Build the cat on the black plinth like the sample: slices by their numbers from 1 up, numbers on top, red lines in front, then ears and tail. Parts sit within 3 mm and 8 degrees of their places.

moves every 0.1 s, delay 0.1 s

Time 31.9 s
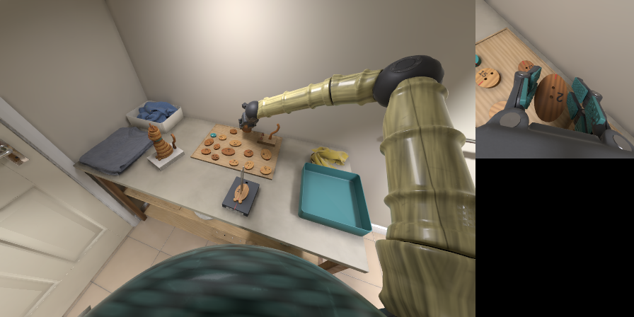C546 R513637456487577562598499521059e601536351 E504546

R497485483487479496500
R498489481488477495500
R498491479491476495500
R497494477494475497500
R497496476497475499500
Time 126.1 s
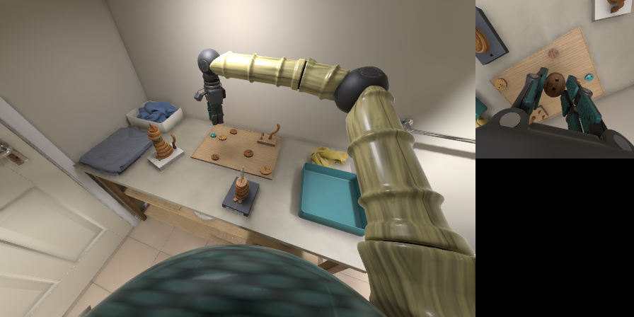C546 R475600413500600501462499592036e582546359 E504546

R511480475499527500500e517485492
R511484475499528500500e517487492
R511487475499528500500
R511489474499527500500
R511490474499527500500
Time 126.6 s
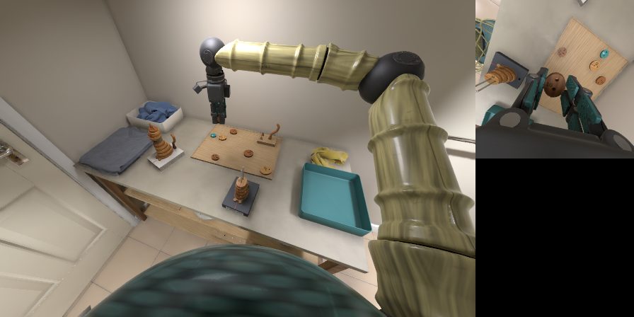C546 R481591400500600501513499599036e592537354 E504546

R511493474499528500500
R511495474500528500500
R511497473500527500500
R511498473499527500500e515491490
R511500473499527500500
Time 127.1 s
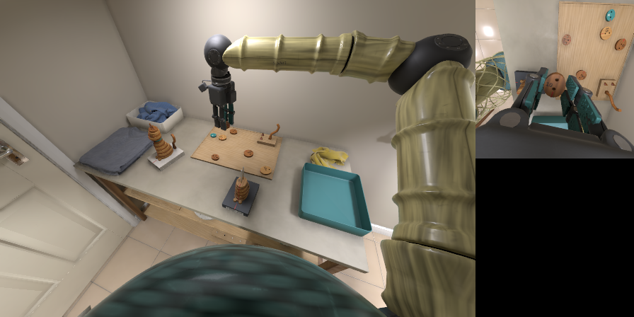C546 R488588385500600501560499580036e601528348 E504546

R512502474499527500500
R512503473499527500500
R511504472500527500500
R511507472500527500500
R512509472499528500500e514493489
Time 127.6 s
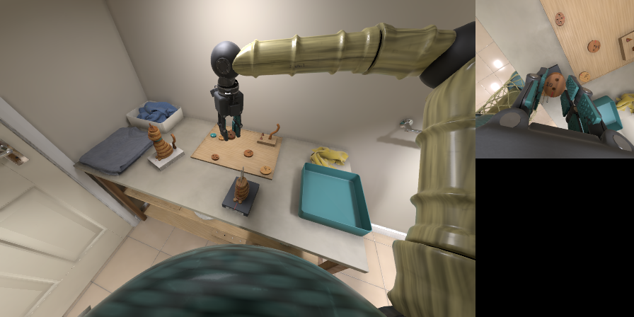C546 R494590370500600501592500540036e610522341 E504546

R512510472499528500500
R512512472499527500500
R512515472499527500500
R511518472500526500500
R510520475500523500500e509497493
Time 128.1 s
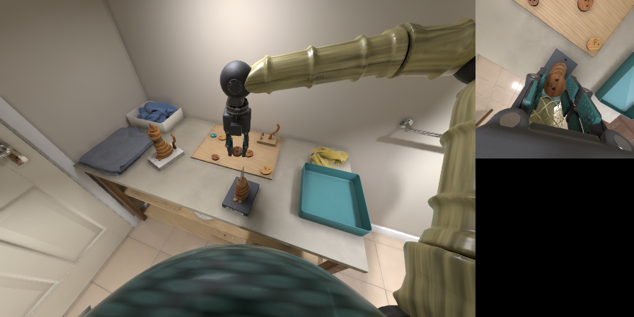C546 R501597355500600500599500488036e617517335 E504546

R509520479499519500500e507501496
R506516486499513500500e504501498
R503511491500508500500e502501499
R501506496
R500502499500501500500
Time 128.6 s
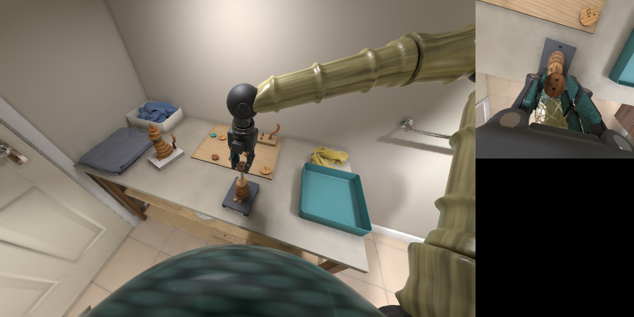C546 R505606346500600500593500462036e620516332 E504546

R500500500
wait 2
R500501500
R500502500500501499500
R499504500
R499505500500500500500
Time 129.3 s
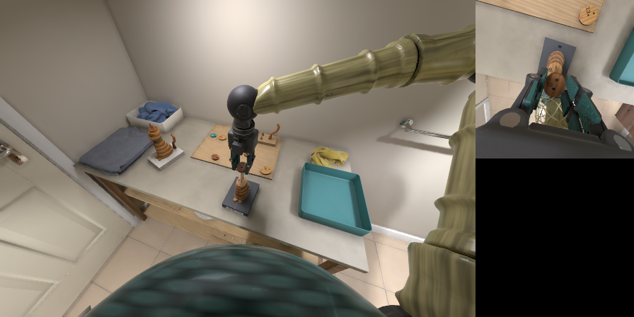C546 R505606346500600500592500461036e620516333 E504546

R500506500
R500506500
R500505499
R499505499
R500505500
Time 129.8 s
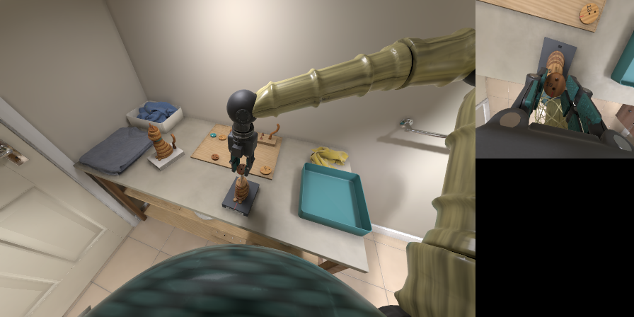C546 R505609346500600500592500462036e619517334 E504546

R500506500
R500506500
R499506499
R499505499
hold
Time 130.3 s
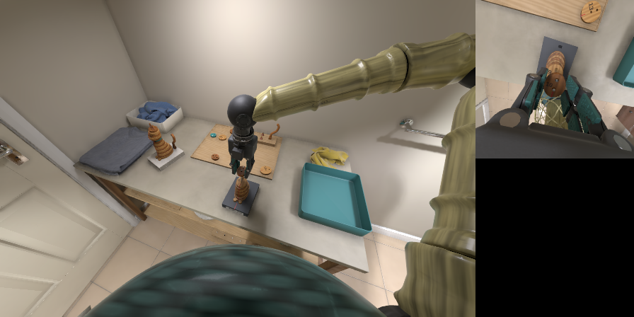C546 R505612346500600500592500461036e619519335 E504546

hold
R500503500
R500508500
R500515500
R500521500
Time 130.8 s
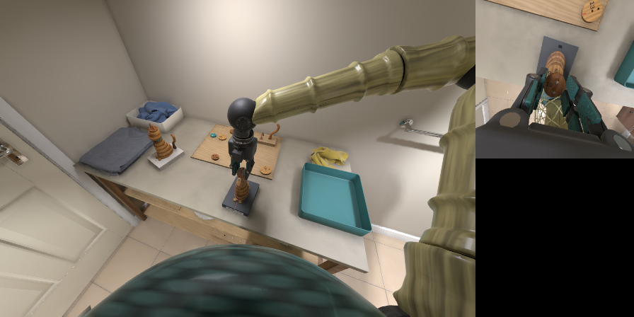C546 R505615347500600500592500462036e619520335 E504546

R500523500e498514509
R500522500
R500517500
R500511500
R500504500
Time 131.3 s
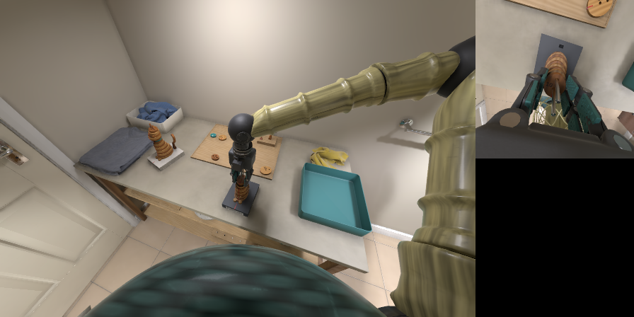C546 R505626346500600500592499462036e617526339 E504546

hold
hold
R500500500500500500518
hold
hold
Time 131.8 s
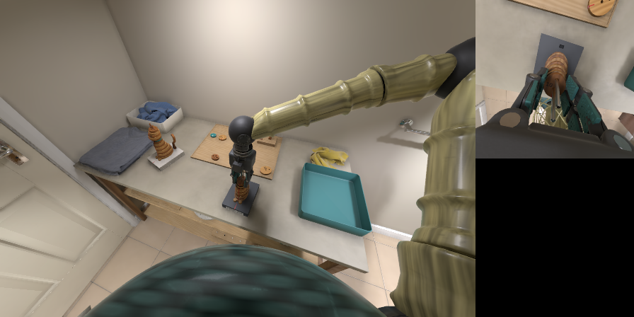C546 R505627347500600500592500462039e617526340 E504546

hold
R500497500
R500492500
R500483500
R499474500
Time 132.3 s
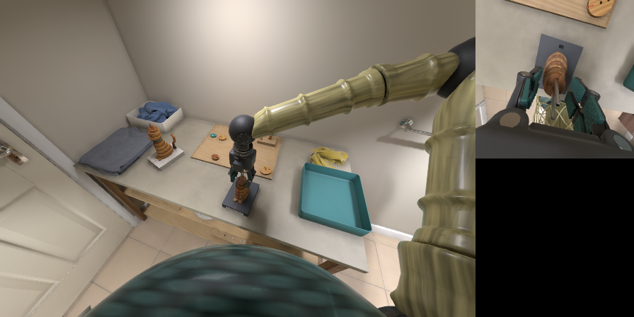C546 R505626347500600500592500462054e617525339 E504546

R499468500
R499465499e505486489
R497463505500495500500e504489491
R493463516500487500500e498492496
R488469529499481499500e491498505
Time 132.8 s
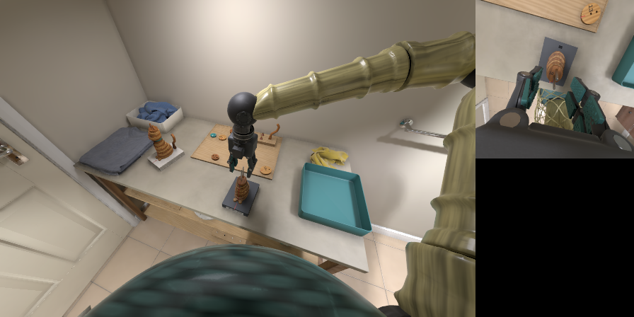C546 R505608348500600501593501464054e620518334 E504546

R483480541499477499500e484507514
R481490549500475500500
R480496551500475500500
R479500551500476500500
R479503552501477500500
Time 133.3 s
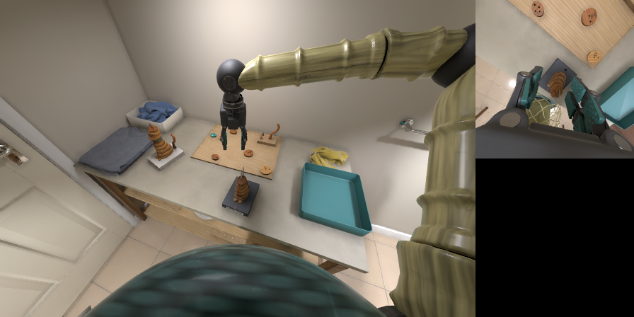C546 R496598369500600499600500505054e611521340 E504546

R479507552501477500500e472520521
R479509551501478500500e471522521
R479512551501478500500e469522520
R479514550501479500500
R479517549501479500500
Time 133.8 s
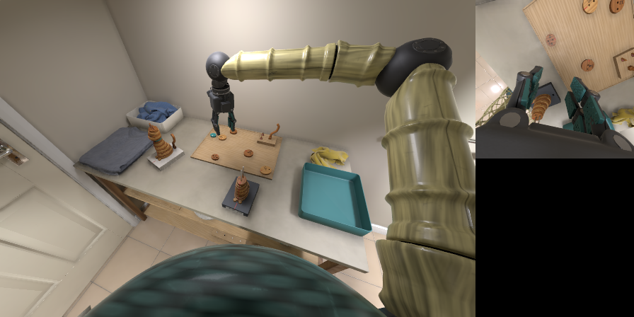C546 R485601397501600499589500546054e595531351 E504546

R480518549502480501500
R481521549502480501500
R481523547501480500500
R481526546501481500500
R481529545502482500500
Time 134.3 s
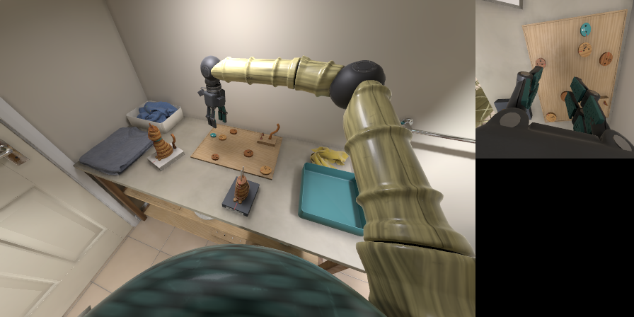C546 R474610423500600498565501576054e575544360 E504546

R482532543502483500500
R483535541502484500500
R484538538502486500500
R486542534502487500500
R488541528502489500500
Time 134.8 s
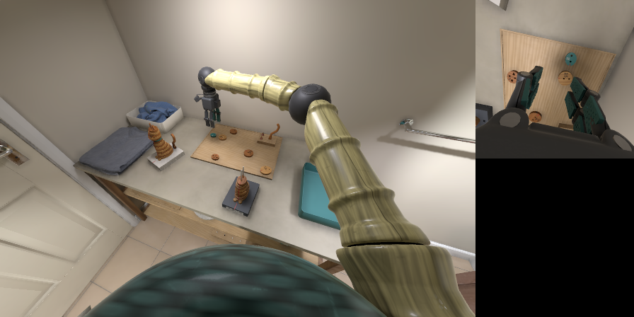C546 R465628446500600499539501592054e551560364 E504546

R491538522502492500500
R494530515502494500500
R496521508
R498512504501499499500
hold
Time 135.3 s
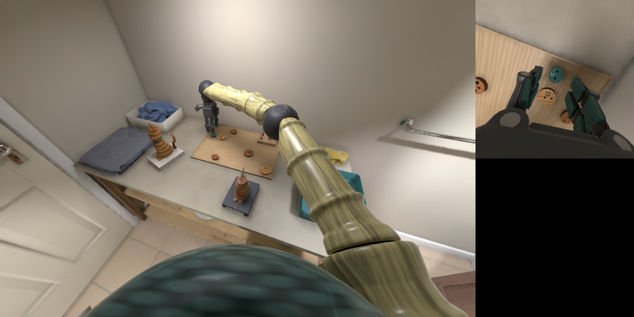C546 R460645456500600499526501597054e535574363 E504546

hold
hold
R500504500501500500497
R500510500
R500518500
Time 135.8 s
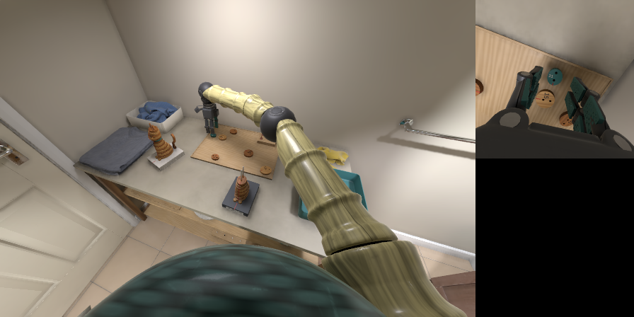C546 R460647457500600500526500597054e534575363 E504546

R500522500
R500520500
R500513500
R500506500
hold
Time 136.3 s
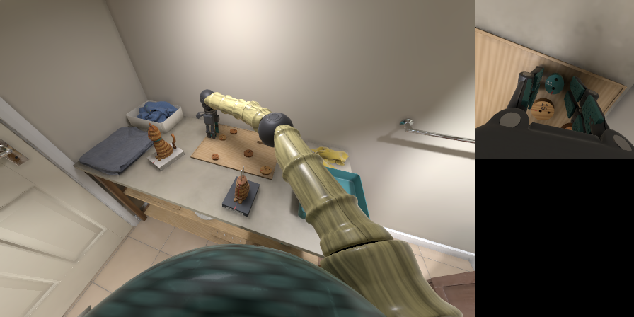C546 R460656457501600500526500597051e532580362 E504546

hold
hold
R500499499500500501460
R500499499500500501460
R500500500500500500460
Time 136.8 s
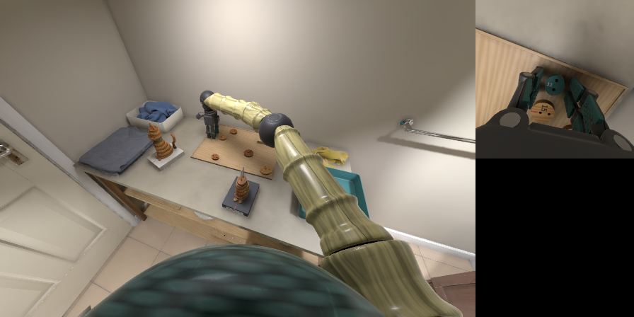C546 R460657456500600500526500597043e533580362 E504546

R500500500500500500467
hold
R500500500
R500497500
R500492500
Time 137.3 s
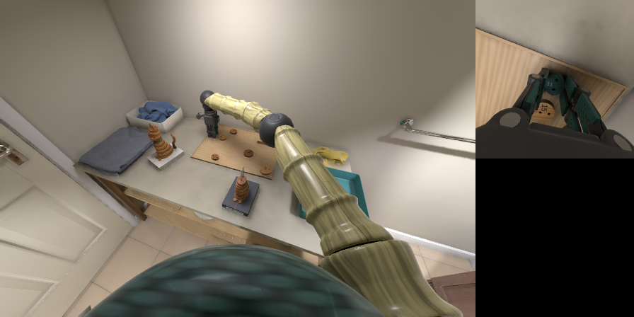C546 R460657456500600500526500597032e533580362 E504546

R500482500
R500471499500501500500
R501459497499503500500
R502452495499505500500
R503447492500507500500
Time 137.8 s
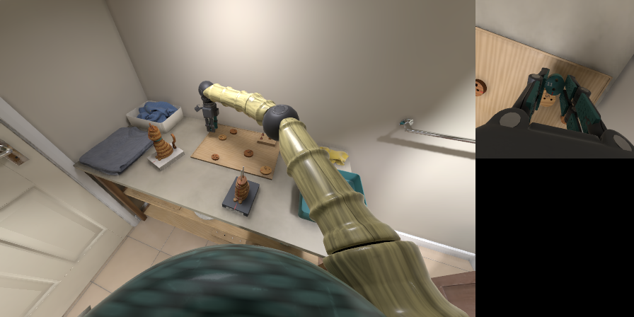C546 R460642456500600500529500596032e536573363 E504546

R504447488500508500500
R507448483499510500500
R509450479499512500500
R511453474499514500500
R512457469499516500500
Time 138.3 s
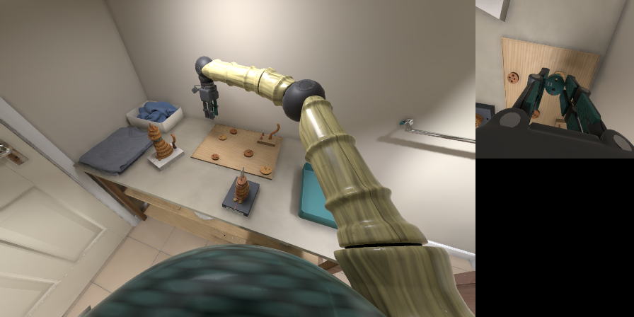C546 R464614447500600501546499589032e548555363 E504546

R514460464499517500500
R516464460498518500500
R518470457498520500500
R518475455499521500500
R518480453499521500500
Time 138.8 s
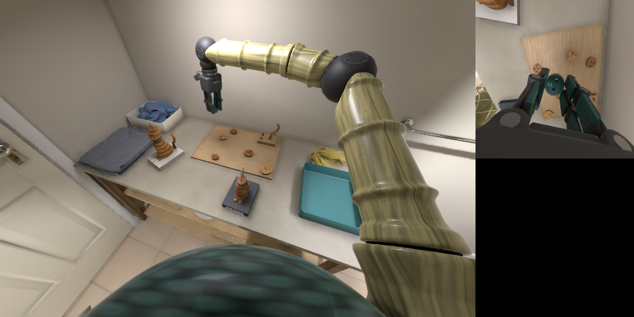C546 R472595426500600501573499568032e570538359 E504546

R519484450498521500500
R520489449498522500500
R521493450499522500500
R520497449499522500500e535487484
R520500448498521500500
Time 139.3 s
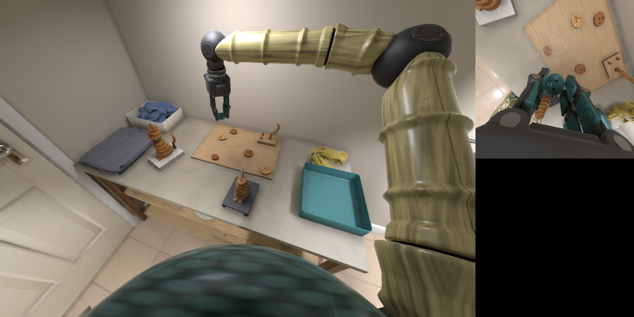C546 R484588400500600502594499533032e591525350 E504546

R520504449498521500500
R520507449499521500500
R520510449499520500500
R520514450499520500500
R519518451499520500500e525496485
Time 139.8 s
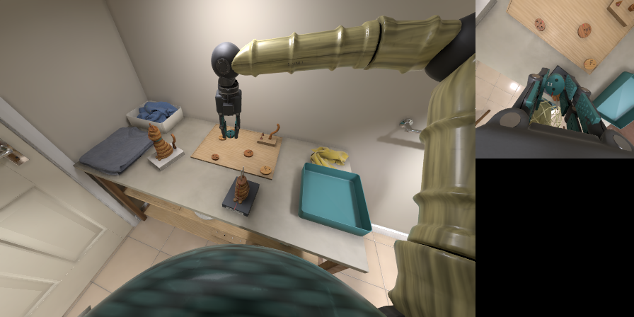C546 R495591372500600501600500495032e608518340 E504546

R518521453499519500500
R517522458499516500500
R514523465499513500500
R509520475499509500500
R505514485499506500500
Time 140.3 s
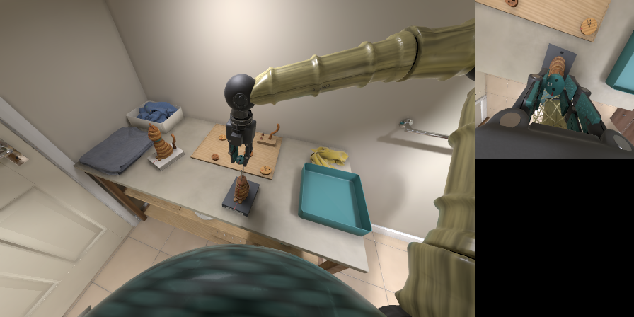C546 R504603350500600501594500466032e619515333 E504546

R502508492
R501503497
hold
hold
hold
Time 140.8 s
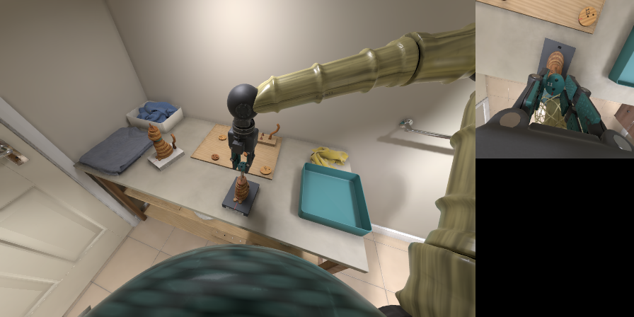C546 R505606347500600500593500462032e620516332 E504546

R500500500500501500500
R499502499
R499503499500501500500
R499504500
R500505500
R500506500
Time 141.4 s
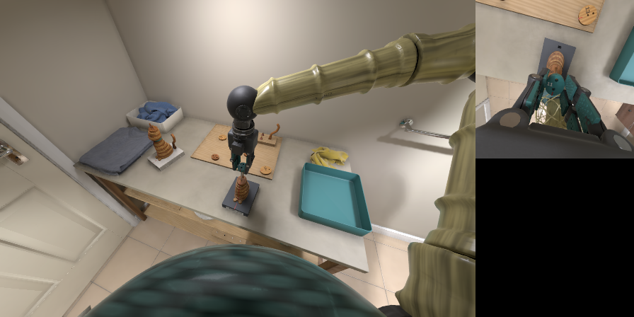C546 R505607347500600500592500461032e620516333 E504546

R500506500
R500506500
R500505499
R499505499
R500506499
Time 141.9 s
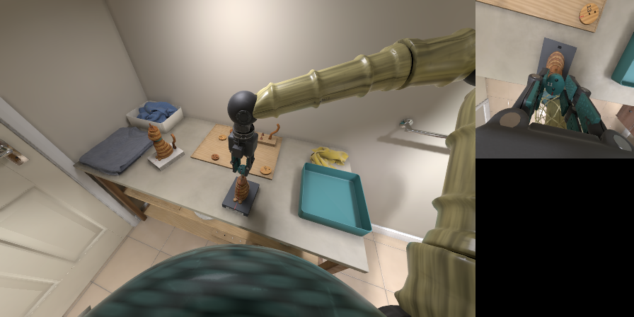C546 R505610347500600500592500461032e620517333 E504546

R500506500e501506503
R500506500
R500504500
hold
hold
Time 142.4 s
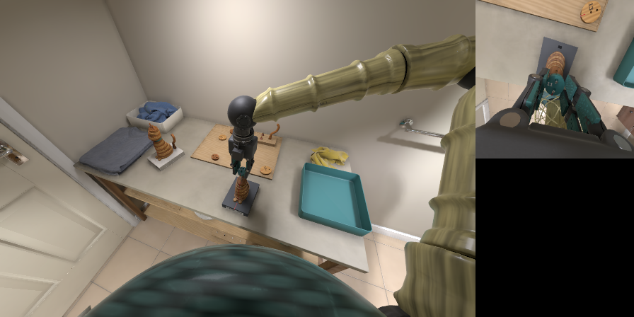C546 R505613347500600500592500461032e619519335 E504546

R500502500
R500506500
R500512500
R500517500
R500520500
